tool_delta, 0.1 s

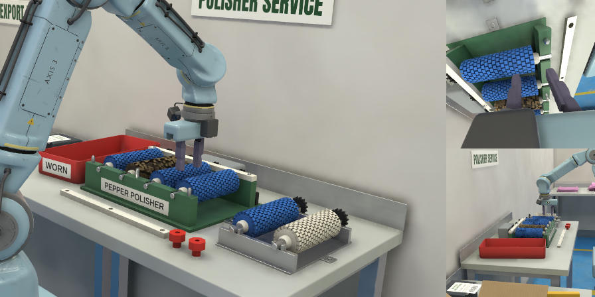R -36 288 1134, 0 100 0, -65 0 -76, 38. Camera 404, 2 22 98, 100 -7 0

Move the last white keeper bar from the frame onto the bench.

R462450501500500500500
